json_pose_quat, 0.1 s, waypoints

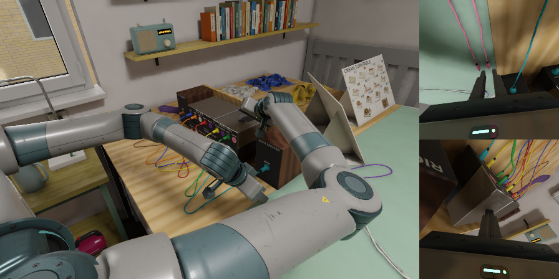R 832 -53 178, 48 68 -56, -41 73 55, 0. L 589 -242 58, 53 -23 -82, 40 92 0, 20. Base. Camera 98 -420 595, 69 50 -53, 56 -83 -7
{"right": {"position": [0.832, -0.053, 0.178], "rotation": [0.316, -0.108, 0.875, 0.350], "gripper": 0.000}, "left": {"position": [0.589, -0.242, 0.058], "rotation": [0.296, 0.194, 0.933, -0.060], "gripper": 0.020}, "base": [0.000, 0.000, 0.000]}

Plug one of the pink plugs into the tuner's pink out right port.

{"right": {"position": [0.831, -0.051, 0.158], "rotation": [0.300, -0.107, 0.884, 0.342], "gripper": 0.006}, "left": {"position": [0.600, -0.246, 0.019], "rotation": [0.296, 0.186, 0.935, -0.057]}}
